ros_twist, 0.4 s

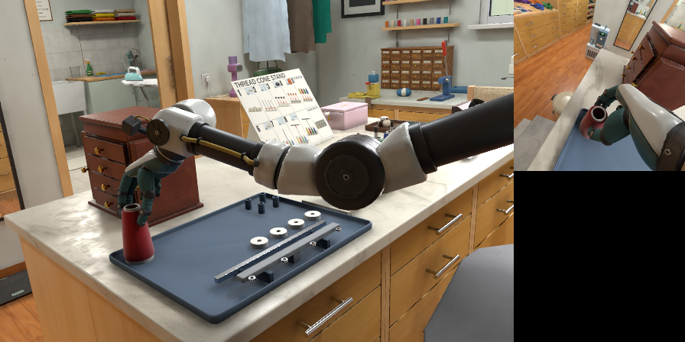R 744 -48 96, 8 34 -94, 98 -22 1, 41, tips 15 17 124, 24 73 125, 6 73 126, -10 40 66, -21 39 59. Base. Camera 65 473 416, 56 -77 -29, -82 -57 -7

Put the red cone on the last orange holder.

twist: {linear: {x: 0.000, y: 0.000, z: 0.000}, angular: {x: 0.00, y: 0.00, z: 0.00}}
gripper: {position: 0.024}
thumb: {thumb_x: 0.003, thumb_y: 0.041, thumb_z: -0.007}
index: {index_x: -0.003, index_y: -0.009, index_z: -0.002}
middle: {middle_x: -0.004, middle_y: -0.019, middle_z: -0.005}
ring: {ring_x: 0.000, ring_y: 0.000, ring_z: -0.008}
little: {little_x: 0.001, little_y: 0.000, little_z: -0.005}
cmd_vel: {linear: {x: 0.000, y: 0.000}, angular: {z: 0.000}}
